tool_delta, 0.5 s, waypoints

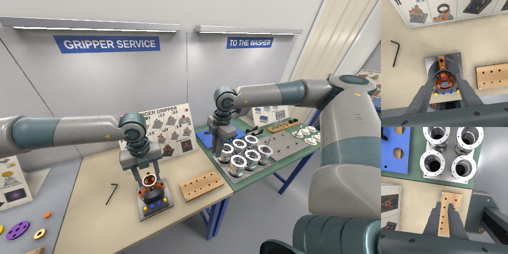R 118 424 412, 0 100 0, 42 0 -91, 18. L -167 467 304, 0 100 0, 91 0 42, 57. Base. Camera 586, 0 57 82, 100 0 0

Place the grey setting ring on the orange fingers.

R500500500500500500500 L500498489500500500516 B500500500
